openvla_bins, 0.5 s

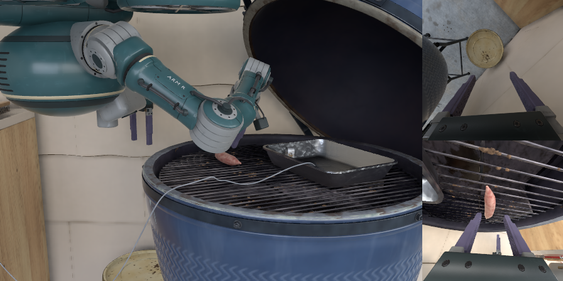R 32 9 1105, -27 68 68, -88 10 -46, 52. L -231 -5 1448, 0 98 22, -67 -16 72, 80. Camera 1142, 0 -98 -22

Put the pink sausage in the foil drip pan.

132 155 138 128 128 128 165 128 128 128 128 128 128 255
